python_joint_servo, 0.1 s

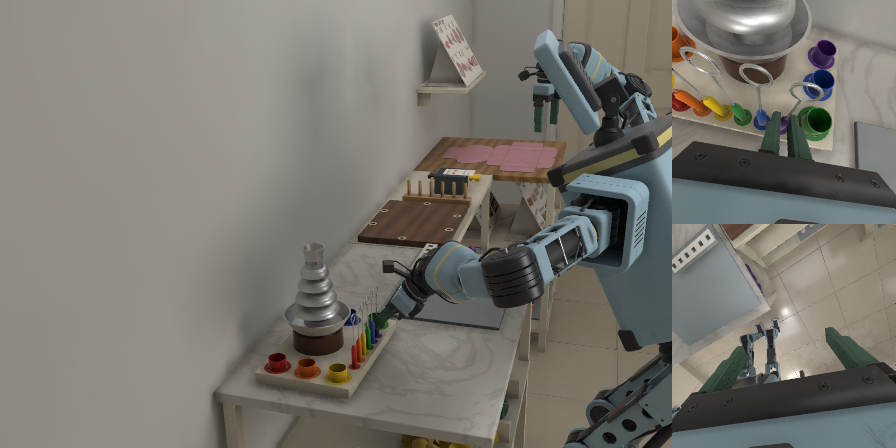R joints 160 58 -91 107 -56 115 -123, 386 -302 1196, 0 1 -100, 0 -100 -1, 110. L joints 119 88 -112 126 32 -55 77, 486 457 864, 66 19 -72, 28 -96 0, 11. Torso joints 392. Base. Camera -383 1779 1676, 56 -76 -34, -81 -58 -4
right.servo_j([2.797, 1.004, -1.591, 1.867, -0.973, 2.003, -2.146])
right.gripper.move(0.110)
left.servo_j([2.073, 1.534, -1.957, 2.202, 0.565, -0.955, 1.345])
left.gripper.move(0.011)
torso.move(0.392)
base.move(0.000, 0.000, 0.000)

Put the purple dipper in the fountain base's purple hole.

left.servo_j([2.071, 1.533, -1.959, 2.201, 0.562, -0.953, 1.348])
left.gripper.move(0.026)
